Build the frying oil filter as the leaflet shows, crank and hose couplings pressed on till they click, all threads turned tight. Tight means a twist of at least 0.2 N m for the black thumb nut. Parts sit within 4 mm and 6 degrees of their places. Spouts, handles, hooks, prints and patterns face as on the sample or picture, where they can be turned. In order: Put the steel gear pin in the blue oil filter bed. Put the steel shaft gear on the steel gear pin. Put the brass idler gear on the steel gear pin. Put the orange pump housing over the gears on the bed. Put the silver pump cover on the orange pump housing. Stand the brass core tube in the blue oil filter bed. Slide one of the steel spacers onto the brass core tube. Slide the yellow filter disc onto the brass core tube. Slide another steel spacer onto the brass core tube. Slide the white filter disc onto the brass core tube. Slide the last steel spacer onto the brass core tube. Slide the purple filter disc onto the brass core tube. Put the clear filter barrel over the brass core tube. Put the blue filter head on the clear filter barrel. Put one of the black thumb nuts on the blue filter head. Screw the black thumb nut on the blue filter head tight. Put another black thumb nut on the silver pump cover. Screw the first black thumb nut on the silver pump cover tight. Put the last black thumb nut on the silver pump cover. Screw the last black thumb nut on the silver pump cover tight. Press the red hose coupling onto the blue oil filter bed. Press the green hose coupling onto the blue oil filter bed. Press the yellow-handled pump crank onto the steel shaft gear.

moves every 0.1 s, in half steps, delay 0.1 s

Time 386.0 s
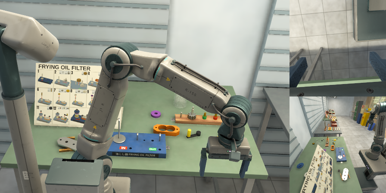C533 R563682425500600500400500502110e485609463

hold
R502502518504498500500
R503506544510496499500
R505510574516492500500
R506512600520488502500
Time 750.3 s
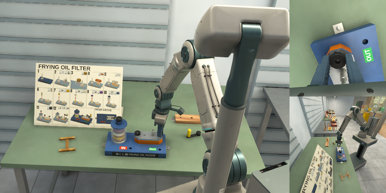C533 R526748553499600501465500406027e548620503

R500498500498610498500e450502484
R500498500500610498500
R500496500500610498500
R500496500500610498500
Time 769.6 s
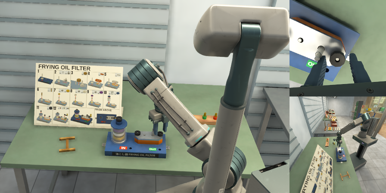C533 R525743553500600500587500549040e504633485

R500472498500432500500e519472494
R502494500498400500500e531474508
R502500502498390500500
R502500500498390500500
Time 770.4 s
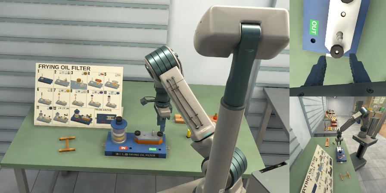C533 R526739553500600500458500591040e519621489

R500500500498390500500
R502500500498390500500e534488514
R500502500498390500500
R500500500498390500500
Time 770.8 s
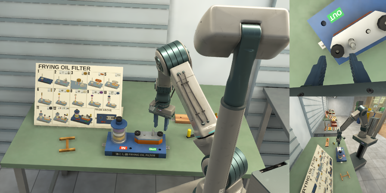C533 R526739553500600500404500529040e527618492

R500500500498390502500
R502500500500390502500
R502500500500390500500
R500500500498390500500
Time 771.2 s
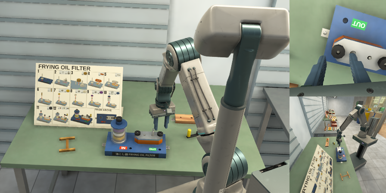C533 R526739553500600500409500458040e534616494

R500500500498390500500
R500500500500390502500
R500500498500390502500e532498512
R500500498498390500500
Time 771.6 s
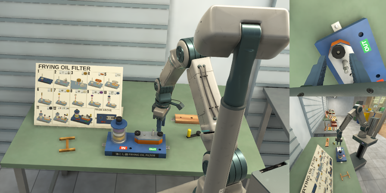C533 R526739553500600500471500404040e543615497

R500500500498390500500
R502500500500390502500
R502500500500390502500
R500500498500390500500
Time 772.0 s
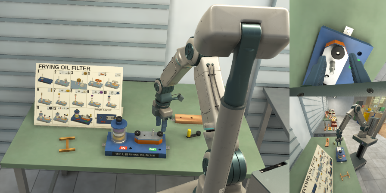C533 R526739553500600500560500420040e553616500

R498502500498390500500
R500502500498390502500
R500500500500390502500
R500500500500390502500e533508510
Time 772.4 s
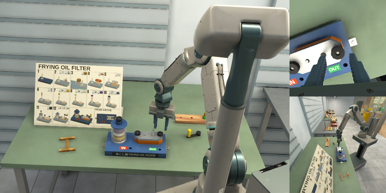C533 R526739553500600500600500491040e562617504

R500500500500390502500
R500518500500414500500e539524524
R502550498500458500500e522538536
R500554500
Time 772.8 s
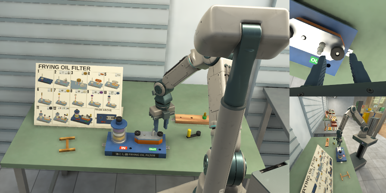C533 R526744553500600500587500549040e568623509

R498528500
R500506498
hold
hold
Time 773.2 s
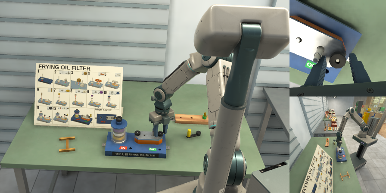C533 R526748553500600500587500549040e568625510

R500498500500500500480
R500498500
hold
hold
R500500500500526500492
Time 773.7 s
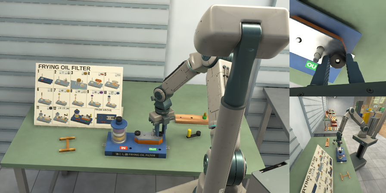C533 R526748553500600500587500549027e568625510

R500500500500572500500
R500500500500602498500
R500498502500610498500
R500498502500612498500
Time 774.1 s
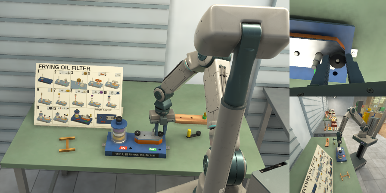C533 R526748553499600500600501495027e561622508

R500498502500612498500
R500498502500612498500
R500498502500612496500
R500498502500612496500
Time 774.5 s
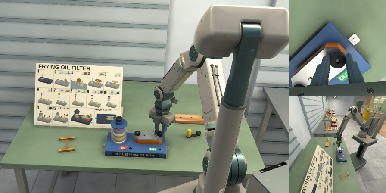C533 R526748553499600500562501422027e553621505

R502498502500612496500
R502498502500612496500e448498482
R502498502500612496500
R502498502498612496500
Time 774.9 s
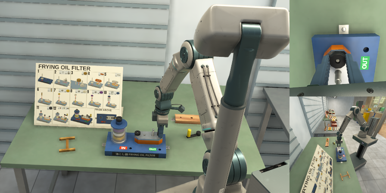C533 R526748553499600501482500402027e543620502

R500498502498612496500
R500496502498612498500
R500496502500612498500
R500496502500612498500
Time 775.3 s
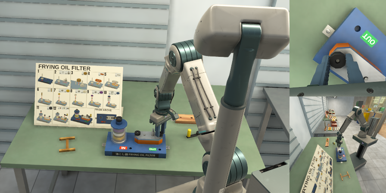C533 R526748553499600500414500448027e534621499

R500496502500614498500
R500496502500612498500
R500496502500612498500
R500496502500612498500e451516480
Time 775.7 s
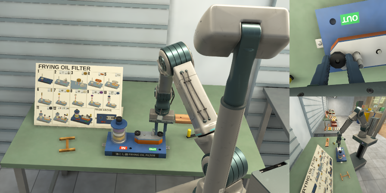C533 R526749553499600500405499530027e526623496

R500494502502612498500
R500494502502612498500
R500494502502612498500
R500494502502612498500
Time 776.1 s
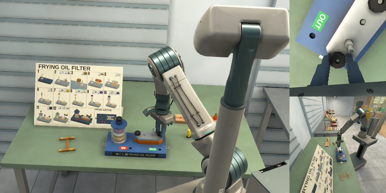C533 R526749553499600500460500592027e517627493

R500494502502612498500
R498494502500588498500
R498494504500546498500
hold
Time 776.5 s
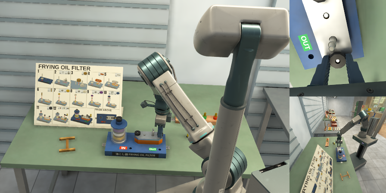C533 R526749552500600499526501596027e510631490

hold
R498494502502504502510
R498494502502504502509
R500494500500504500500
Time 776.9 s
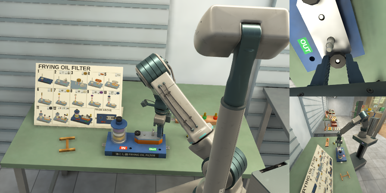C533 R525748553500600500529500596037e511630490

hold
R500502500
hold
hold
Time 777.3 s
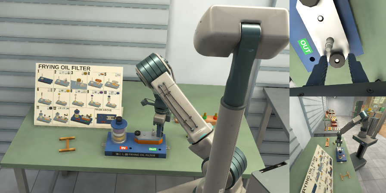C533 R525748553500600500530500595036e510631490

hold
R500472500
R496442502500500504500e505470475
R476422515503504510500e513464472
R452420534506508515496e518468480
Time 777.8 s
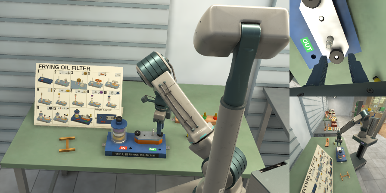C533 R524740553498600500531500595036e512625486

R426442555506508519500e508490499
R407470567509508521500
R393494569508508519500
R388502559508508519500
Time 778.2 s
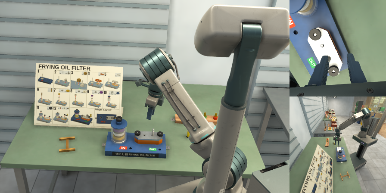C533 R507729566484599506537500593032e512627488

R382504544509508521500
R378504526509508521500
R376506507511508521500
R376504490511508521500e469514475
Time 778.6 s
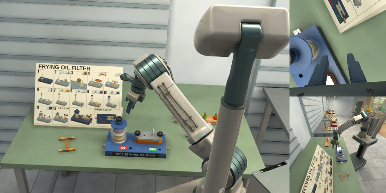C533 R482730574470595513542500591032e507633489

R381504478510508519500
R388504475510508517500
R413502480508506515500
R440500487505504511500
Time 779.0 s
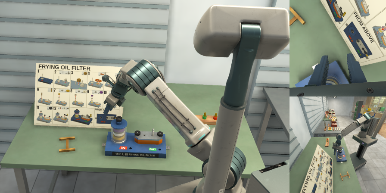C533 R456730569459589522547500588032e501635483

R471500493
R492500497502500502500
hold
hold
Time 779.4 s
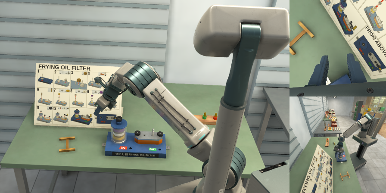C533 R451730568456587524548500587032e501635482

R528504513498498496500
R560508529497498494500
R592512546495498493500
R611514553493496491500e530512549
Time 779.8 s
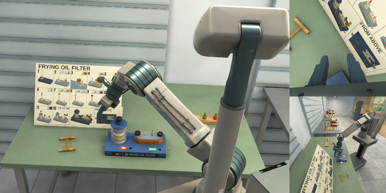C533 R457731571458588523548500588032e502635485

R617516557495494489500
R617516557495494489500
R619514556495494489500
R621516556495494489500
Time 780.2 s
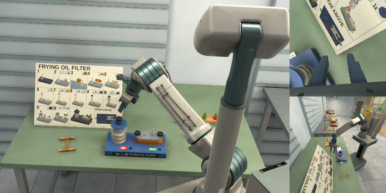C533 R485735585465592517544500590032e513639500

R623516552495496489500e543532553
R624516546495496489500e544532549
R625516540495494489500e550530548
R627514535495494489500e554528546
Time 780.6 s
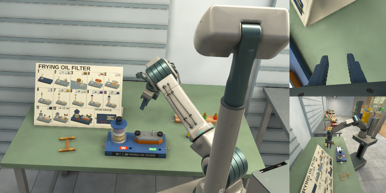C533 R512739596473595512540500592032e523646511

R629514531495496489500e553528542
R630516527495496489500
R631516521497494488500
R633516515497494488500
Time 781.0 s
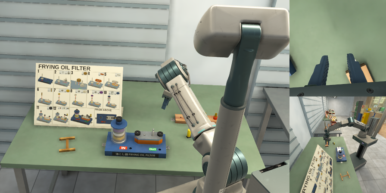C533 R537741602480598508537501593032e533651518

R632514509495496489500
R632514507495496489500
R633516504497494488500e557530523
R633514502497494488500
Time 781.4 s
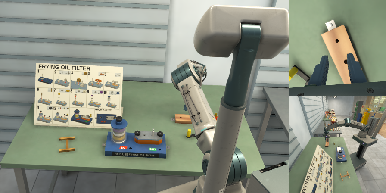C533 R566745604488599504534501594032e547656524

R629514503497496488500
R623514504497496488500
R599512502497496490500
R569508502499498492500
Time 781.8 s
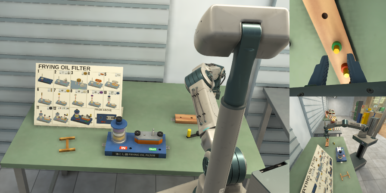C533 R595748605496600501530500595032e561663529

R534502500500498496500
R510500499
hold
hold
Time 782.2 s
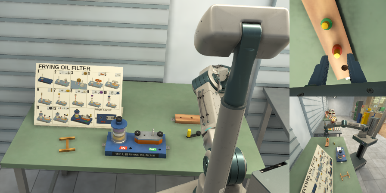C533 R604749605500600500528500596032e567666529

hold
R498516500
R498532498
R500538498
